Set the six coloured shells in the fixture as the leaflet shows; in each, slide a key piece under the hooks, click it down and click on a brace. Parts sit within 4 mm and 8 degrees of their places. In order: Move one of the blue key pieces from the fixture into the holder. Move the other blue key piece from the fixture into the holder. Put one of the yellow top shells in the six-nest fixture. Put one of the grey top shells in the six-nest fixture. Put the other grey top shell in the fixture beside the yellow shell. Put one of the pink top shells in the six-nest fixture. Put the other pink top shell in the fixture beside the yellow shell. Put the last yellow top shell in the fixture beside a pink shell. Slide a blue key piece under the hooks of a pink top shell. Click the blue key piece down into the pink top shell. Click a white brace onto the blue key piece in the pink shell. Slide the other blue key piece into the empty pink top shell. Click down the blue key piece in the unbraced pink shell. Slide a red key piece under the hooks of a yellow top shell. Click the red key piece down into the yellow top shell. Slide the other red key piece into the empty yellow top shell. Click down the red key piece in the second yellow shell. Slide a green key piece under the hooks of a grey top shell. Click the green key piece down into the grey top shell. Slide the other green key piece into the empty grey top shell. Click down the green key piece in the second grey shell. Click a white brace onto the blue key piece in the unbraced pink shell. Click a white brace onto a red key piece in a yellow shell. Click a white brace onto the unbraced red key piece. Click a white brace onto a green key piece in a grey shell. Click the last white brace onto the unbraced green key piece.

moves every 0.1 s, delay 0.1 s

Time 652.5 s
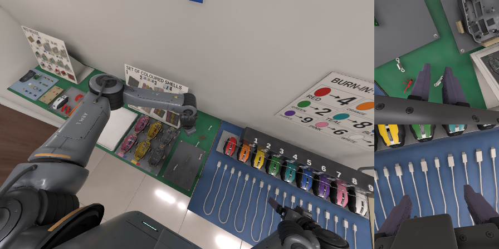C566 R607666224514594531591500458094e529651170 L505685317499600500455500589024e439586317 E525566

L552506495500517499500
L538505496501512500500
L525503497501508500500
L511502499
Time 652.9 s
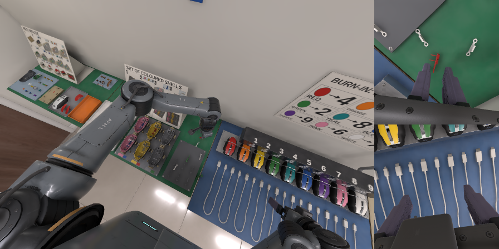C566 R607665224514594531591500458094e529651170 L528688315500600500478500598024e462587312 E525566

L502501500500501500500
hold
L500500500
L500502501
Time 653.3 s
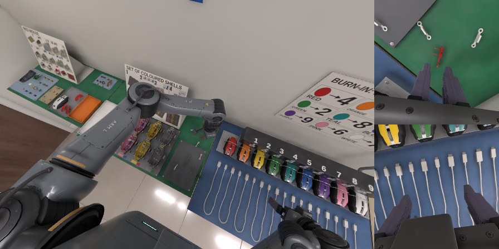C566 R607665224514594531591500458094e529651170 L531688314500600500482500598024e465587310 E525566

L499513505
L498524507
L498522505
L499513502
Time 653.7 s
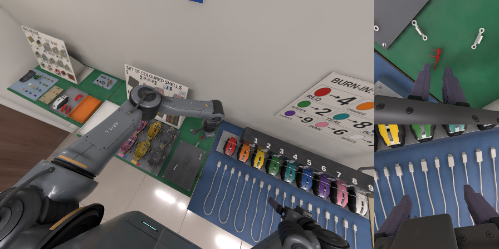C566 R607665224514594531591500458094e529651170 L530694316500600500482500598024e466591309 E525566

L500506504
L499502507
L499500507
L499499507
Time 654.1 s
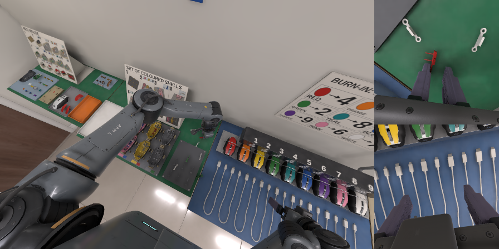C566 R607665224514594531591500458094e529651170 L530697318500600500482500598024e467593308 E525566

L499499508
L499500506
L500498498
L501496490
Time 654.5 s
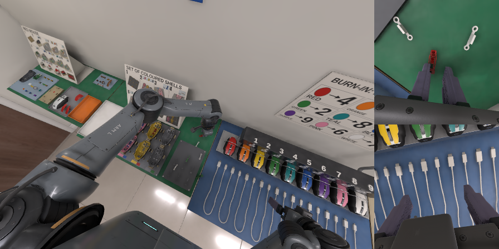C566 R607665224514594531591500458094e529651170 L530697321500600500482500598024e467592308 E525566

L498497491e496495503
L494499496
L490500498
L488501498
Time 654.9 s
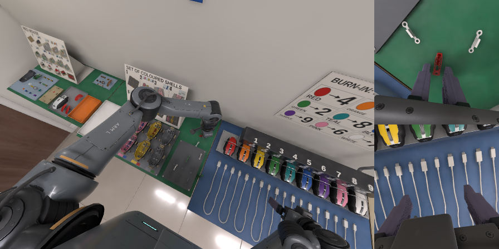C566 R607665224514594531591500458094e529651170 L528696318500600500482500598024e464591310 E525566

L492501498
L497500499
hold
hold
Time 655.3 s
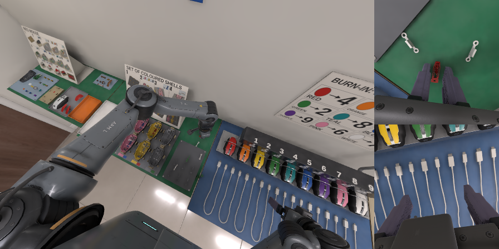C566 R607665224514594531591500458094e529651170 L525696317500600500482500598024e462591311 E525566

L500500500500500500476
hold
hold
hold
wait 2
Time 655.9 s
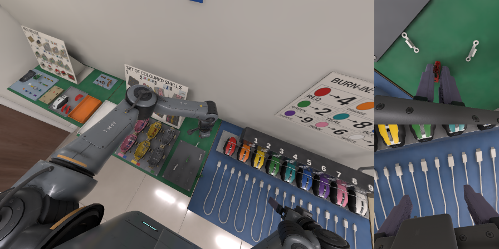C566 R607665224514594531591500458094e529651170 L525696317500600500482500598007e462591311 E525566

L500499500
L500492500
L500483501
L500475501
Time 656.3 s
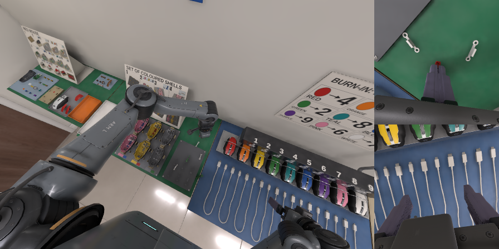C566 R607665224514594531591500458094e529651170 L525694317500600500482500598001e461589312 E525566

L497473500500502500500
L483481497500512500500
L467490493500523500500
L451495490500533500500e457484512
